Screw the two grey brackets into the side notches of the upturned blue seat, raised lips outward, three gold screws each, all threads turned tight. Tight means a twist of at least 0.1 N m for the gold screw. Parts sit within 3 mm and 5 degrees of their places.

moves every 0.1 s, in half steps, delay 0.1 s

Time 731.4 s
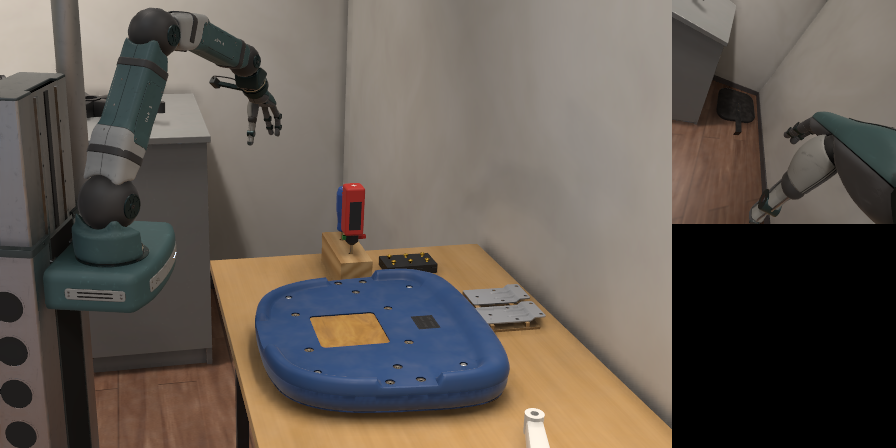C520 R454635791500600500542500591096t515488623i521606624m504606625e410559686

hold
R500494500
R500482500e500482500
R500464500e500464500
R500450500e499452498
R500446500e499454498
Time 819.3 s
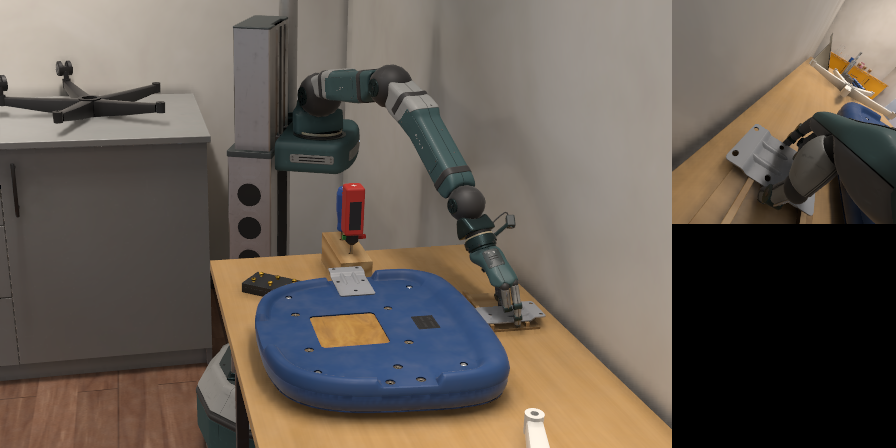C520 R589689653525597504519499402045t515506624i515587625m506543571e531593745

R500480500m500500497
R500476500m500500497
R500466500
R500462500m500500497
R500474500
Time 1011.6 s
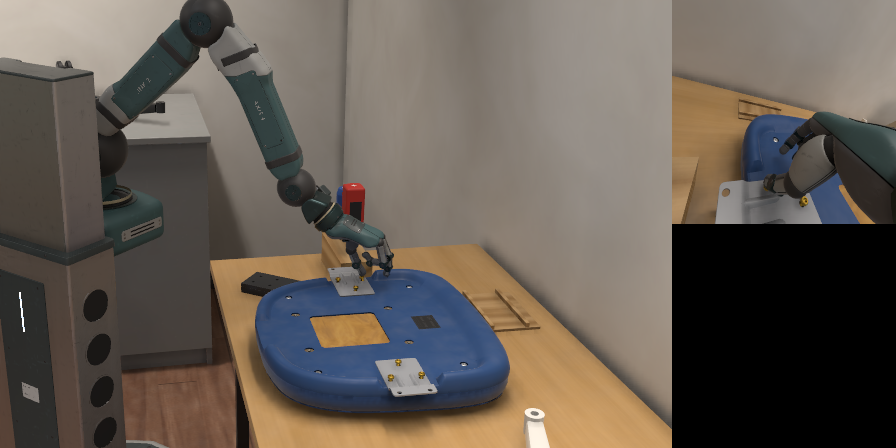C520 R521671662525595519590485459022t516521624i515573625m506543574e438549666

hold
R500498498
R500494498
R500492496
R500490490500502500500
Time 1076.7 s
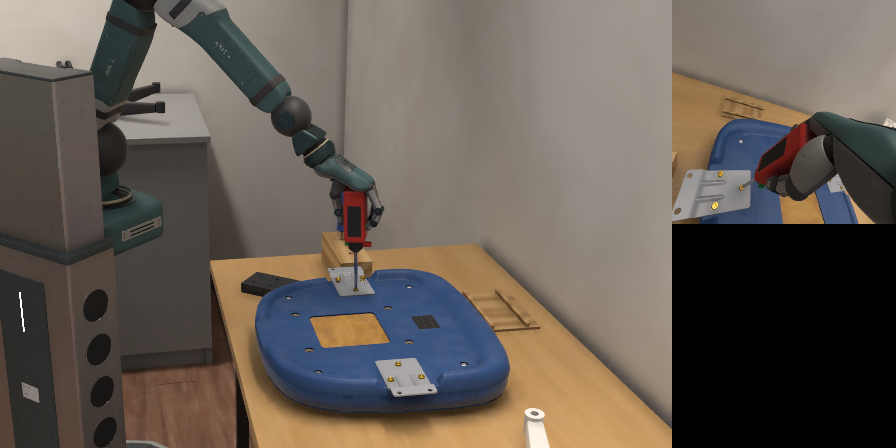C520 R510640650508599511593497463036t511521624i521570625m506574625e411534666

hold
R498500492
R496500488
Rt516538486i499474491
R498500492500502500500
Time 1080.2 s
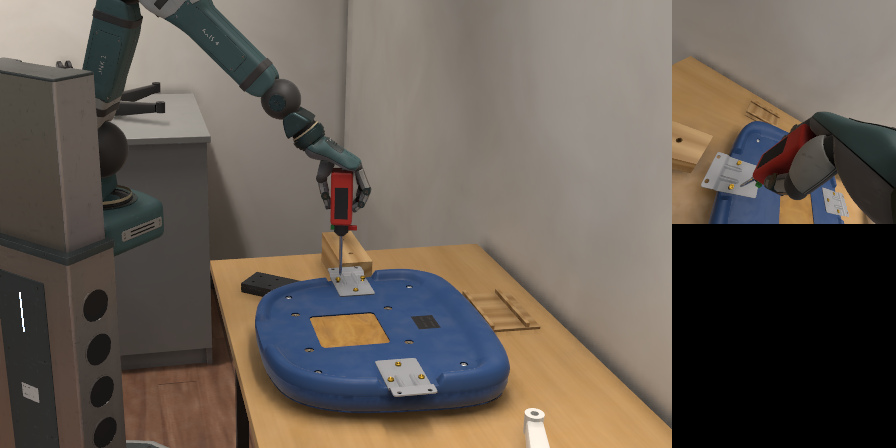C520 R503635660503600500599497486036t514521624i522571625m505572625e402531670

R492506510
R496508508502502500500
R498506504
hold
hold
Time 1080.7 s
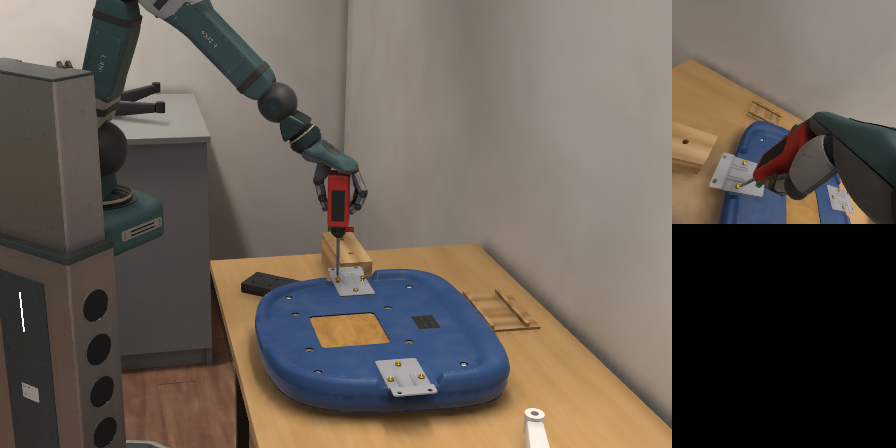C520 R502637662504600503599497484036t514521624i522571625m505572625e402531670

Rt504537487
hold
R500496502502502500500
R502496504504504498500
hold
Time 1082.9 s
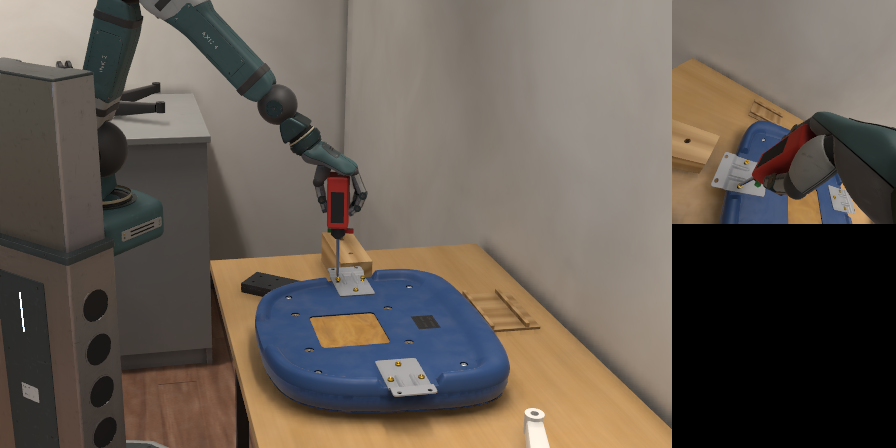C520 R502637662503600502599497484036t516520624i522570625m505572625e403531670

R510476490
hold
hold
hold
R494500504498498498500
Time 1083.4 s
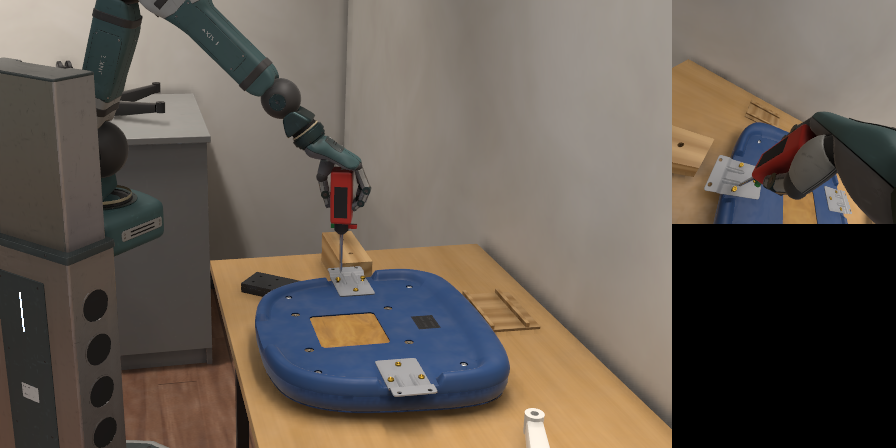C520 R504635661504600502599497483036t516520624i522570625m505572625e402531670

R490504508498496498500
R492508508t505538486m499486495
R496508506
R498504502
hold
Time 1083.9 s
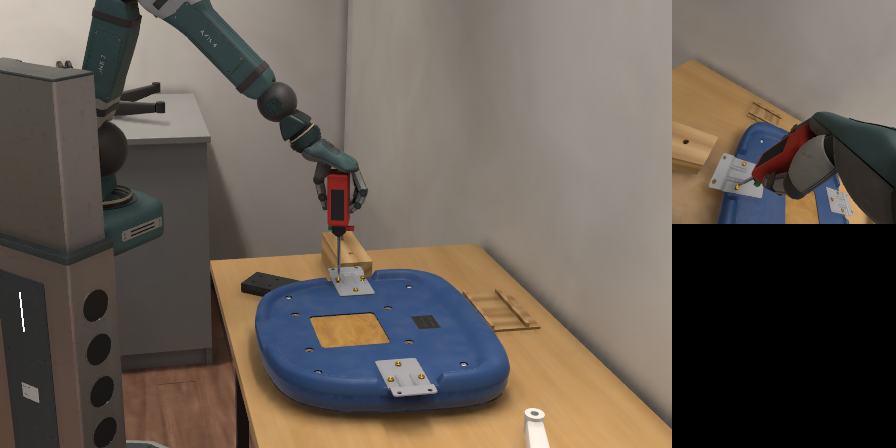C520 R502637663504600502599496485036t517520624i522570625m504571625e402531670

hold
hold
R500500502498496500500
R500500502496494502500
R500500502
hold
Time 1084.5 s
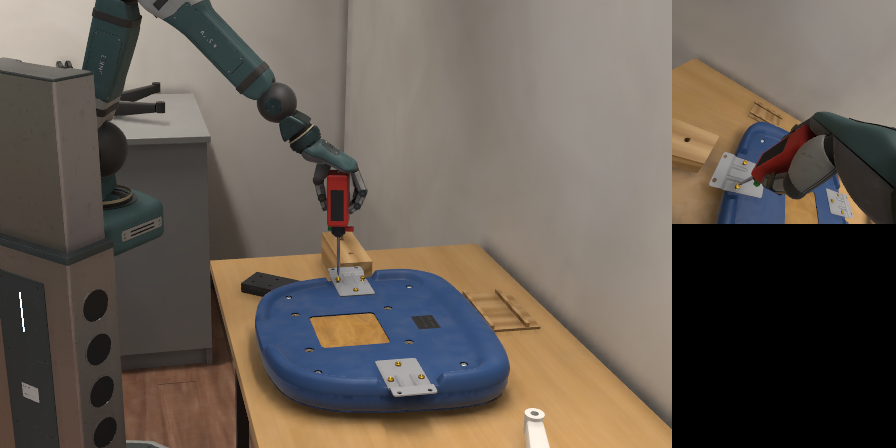C520 R502637663504600500599496488036t517520624i521570625m504571625e402531670

hold
hold
Rt502538486
hold
R500498502
hold
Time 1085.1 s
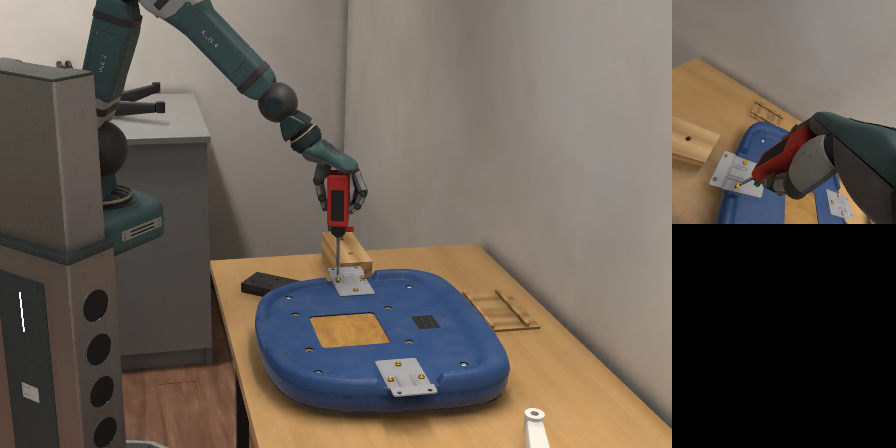C520 R502637663504600500599497488036t516520624i521570625m504571625e402531670

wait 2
R500498498500502498500
hold
R498500498502502500500
R498502498
R500506500
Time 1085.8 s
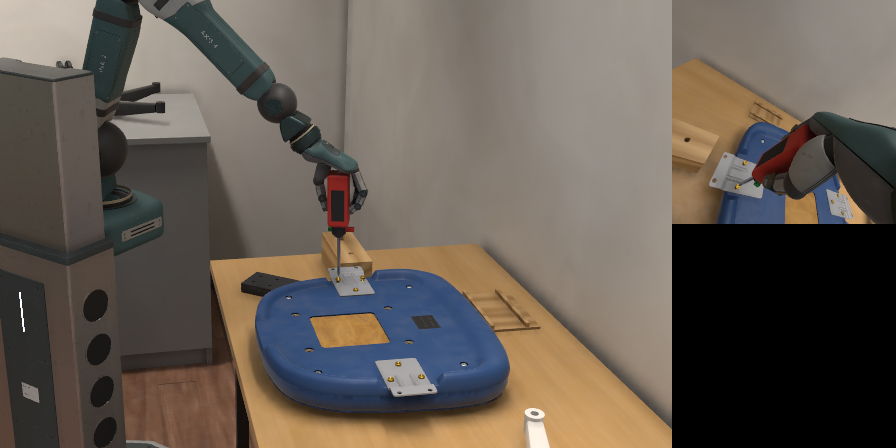C520 R502637663504600501599496487036t516520624i521570625m504571625e402531670

R500506500
R500504500
R498502500500500500500
hold
hold
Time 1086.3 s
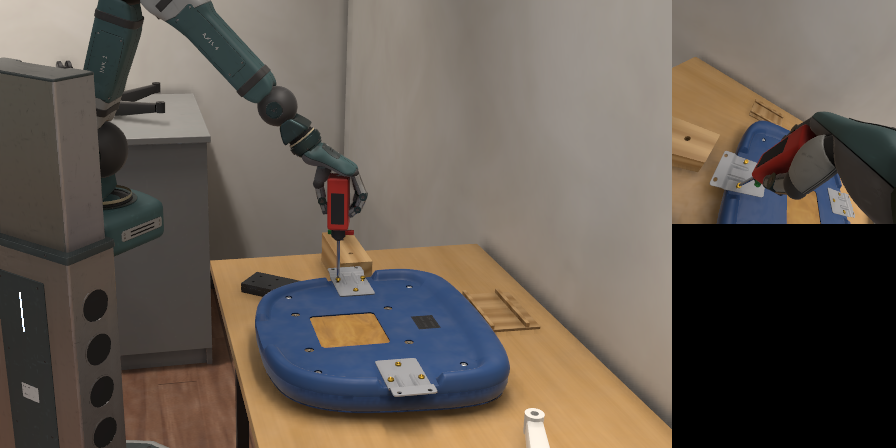C520 R502638663504600501599496487036t516520624i521570625m504572625e403531670

R500502500
R500508498
R500512498502502500500
R500514498
R500512498502502500500
R498510498502502502500
R498510498
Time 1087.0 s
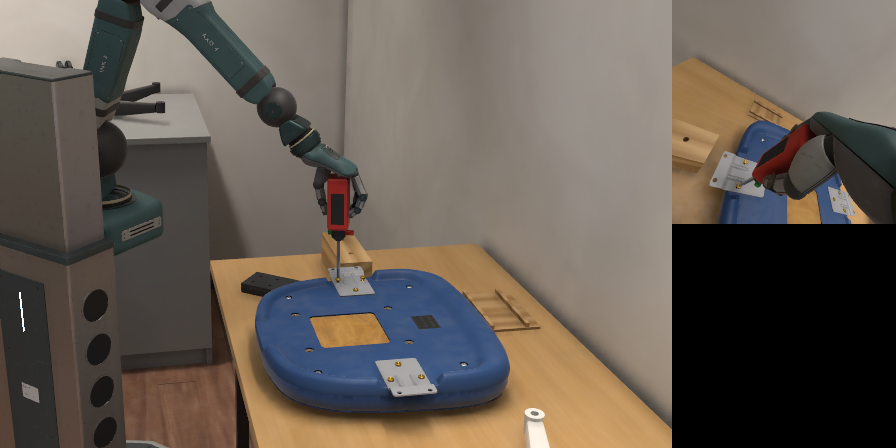C520 R502639662505600502599496485036t516520624i521570625m504571625e404531670

R500510498502502500500
R498508498
R498508498502502500500
hold
R500508496502502500500
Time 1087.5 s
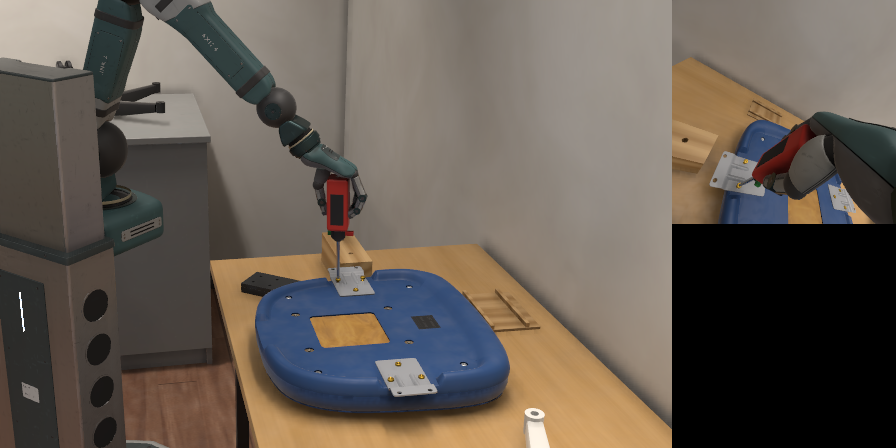C520 R502639662505600503598496483036t516520624i521570625m504571625e404531670

hold
R498510498502502500500
R498508498502502500500
R498508496502504502500
hold
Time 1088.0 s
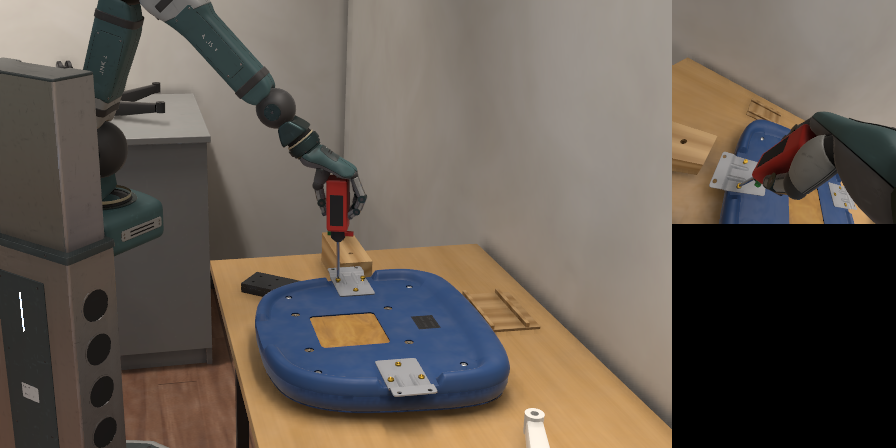C520 R502639661505600504598496481036t516520624i521570625m504571625e404531670

R500510498502502500500
R498510498
R498508498502502500500
hold
R500508496502502502500
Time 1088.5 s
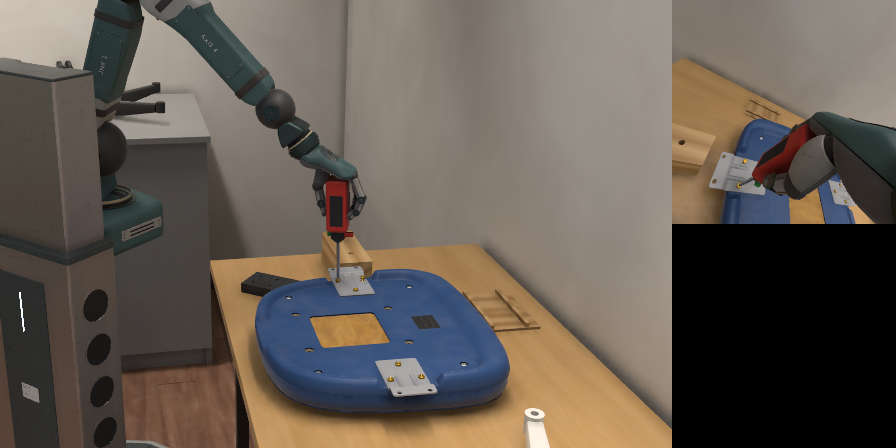C520 R502639661505600505598496479036t516520624i521570625m504571625e404531670

R498510496502502502500
R498510498502502500500
R498508498502502500500
R498508498502502500500
R500508496
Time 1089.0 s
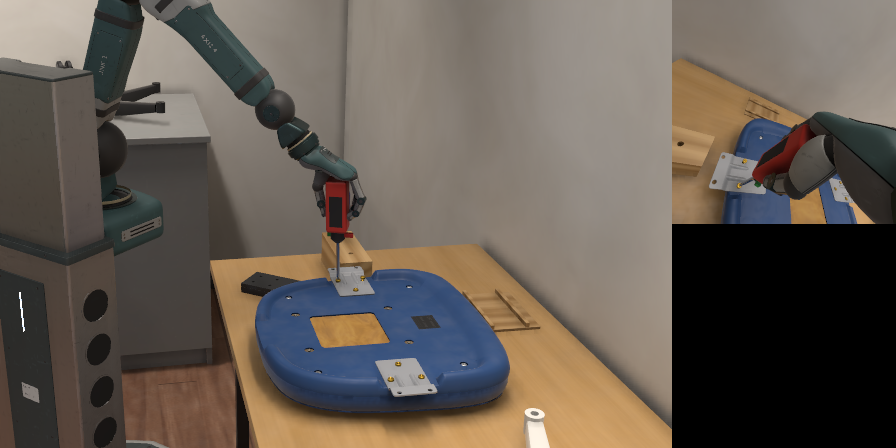C520 R502639661505600506597496477036t516520624i521570625m504571625e404531670

R498508498502502500500
R500508498
R500508498502502502500
R500508496502502502500
R498508496502502500500
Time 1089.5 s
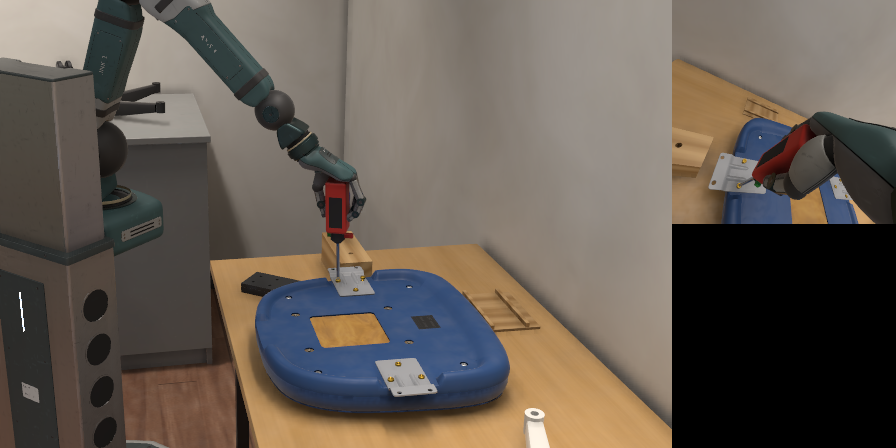C520 R502639660506600507597496476036t516520624i521570625m504571625e404531670

R498508498502502500500t502538486m501486496
R498508498502502500500
hold
R498508498502502500500
R498508496
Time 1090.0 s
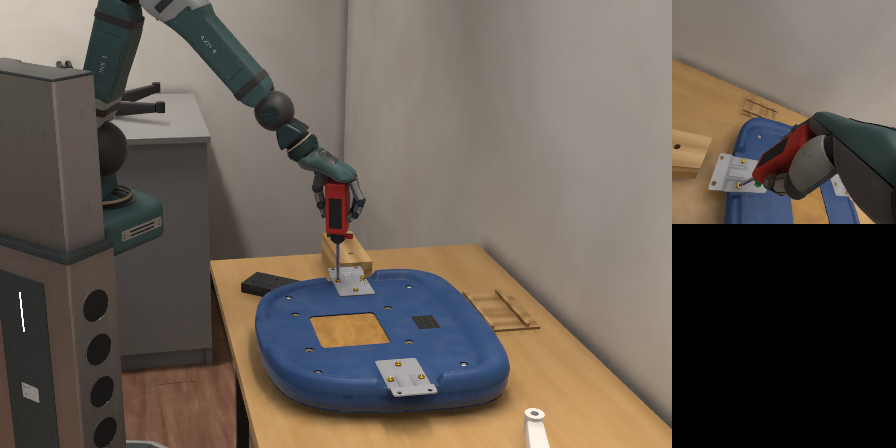C520 R502640660506600508596496474036t515520624i522570625m505572625e404531670

R500508496502502502500
R500508496502502502500
hold
R498510496502502500500
hold
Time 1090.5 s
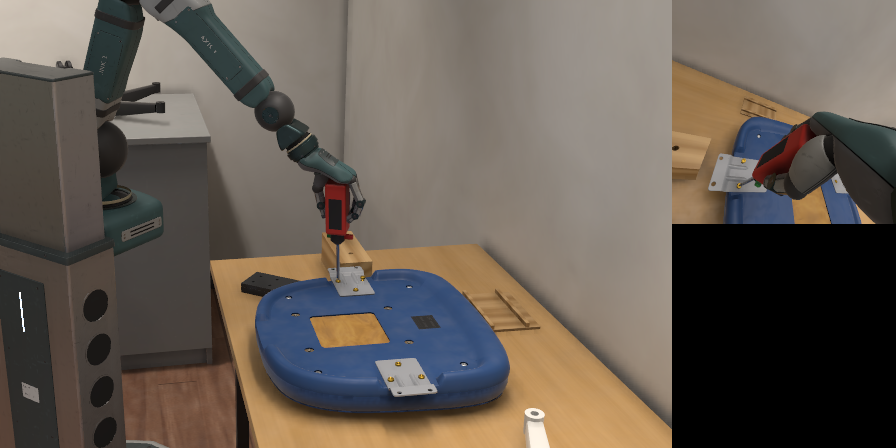C520 R502640659506599509596497472036t515520624i522570625m505572625e404531669

R498508496502502500500
hold
R498508496502502500500
hold
R498510490502504502500t508538487m499484495
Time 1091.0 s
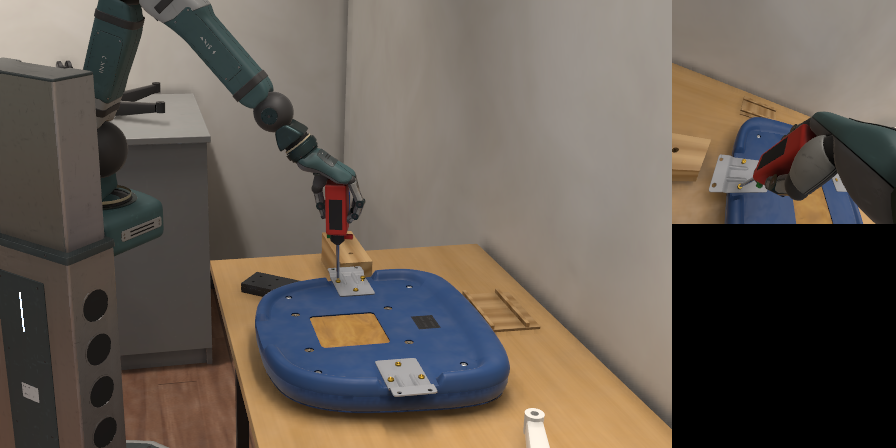C520 R502640660507599510595496470036t510521624i523570625m506573626e404531670

Rt511537487i497475491m499483494
Rt513537487
R496510480500504504500
Rt515538487
hold
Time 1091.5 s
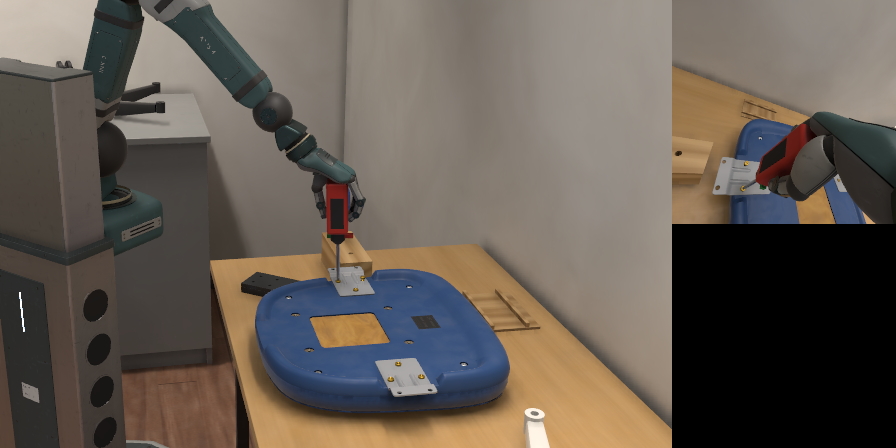C520 R502640661508599511595496470036t508521624i521570625m506574625e404531670

R496510478500506504500t516538486
R502498500500500500500
hold
Rt517538486
hold
R498500488
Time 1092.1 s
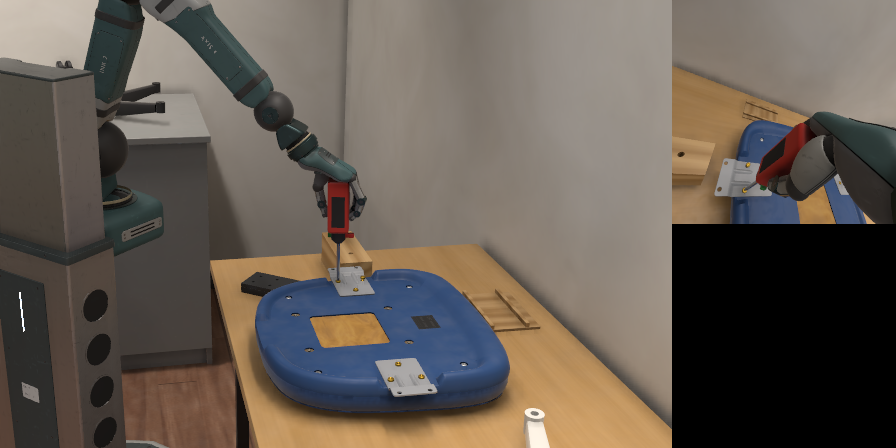C520 R502640662508599511596496471036t510521624i520570625m505574625e404531670

R498498490500502500500t518538486
R500496494496496502500
R502496500492490504500
R502496504490484504500
R498496506486480504500
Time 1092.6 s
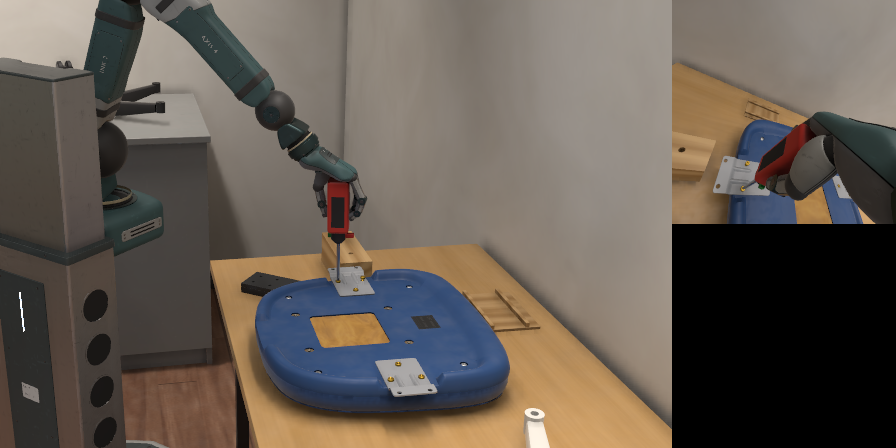C520 R502640662505600507597496477036t513521624i520570625m505573625e404531670

R496496508484478502500
R494496510484478500500
R494496510486480500500t511539485m499486495
R494496510486480502500
R496496512486478502500
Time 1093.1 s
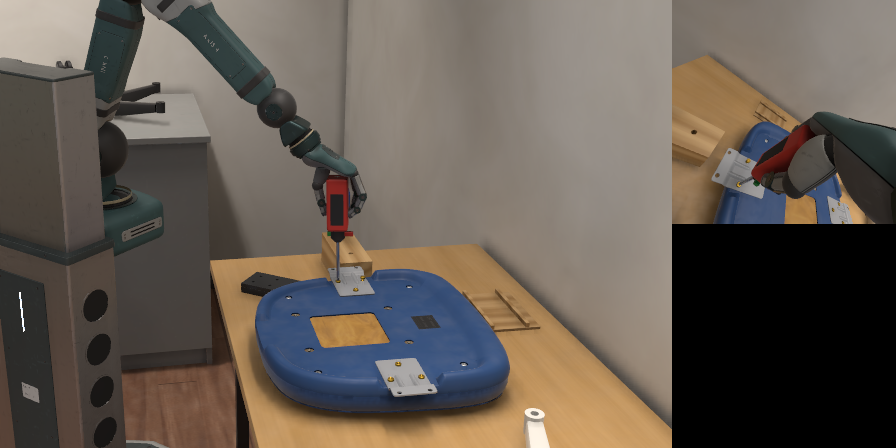C520 R502640664504600495600496496035t520520624i519570625m504571625e404531671

R496496514486478502500t505538486m501488496
R494496514486478502500
R494494510490484502500t500538486
R496488506496492502500
R498488504t497537486
